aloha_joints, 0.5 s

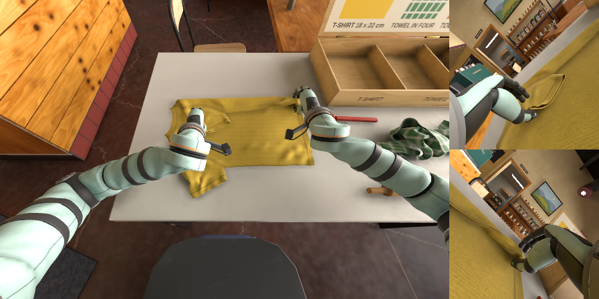R joints 39 58 -37 117 6 -66 93, 615 -238 786, 61 -1 -79, 79 1 61, 25, tips 13 21 104, 18 58 106, 3 58 105. L joints 52 31 -51 125 36 -126 117, 520 69 787, 37 -1 -93, -92 -14 -36, 26, tips 13 -20 105, 18 -58 105, 3 -59 105. Torso joints 129. Base. Head 0 46. Camera 217 -1 1212, 46 0 -89, 0 -100 0
[0.915, 0.541, -0.882, 2.187, 0.622, -2.191, 2.049, 0.32, 0.013, -0.020, 0.105, 0.018, -0.058, 0.105, 0.003, -0.059, 0.105, 0.678, 1.007, -0.651, 2.038, 0.109, -1.146, 1.624, 0.31, 0.013, 0.021, 0.104, 0.018, 0.058, 0.106, 0.003, 0.058, 0.105, 0.129, 0.000, 0.000, 0.000, -0.001, 0.800]

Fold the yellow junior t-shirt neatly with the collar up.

[0.921, 0.502, -0.804, 2.217, 0.771, -2.321, 2.041, 0.32, 0.013, -0.019, 0.104, 0.018, -0.058, 0.105, 0.003, -0.059, 0.105, 0.680, 1.070, -0.646, 2.139, 0.256, -1.240, 1.622, 0.30, 0.013, 0.021, 0.105, 0.018, 0.058, 0.106, 0.004, 0.057, 0.105, 0.129, 0.000, 0.000, 0.000, -0.001, 0.800]
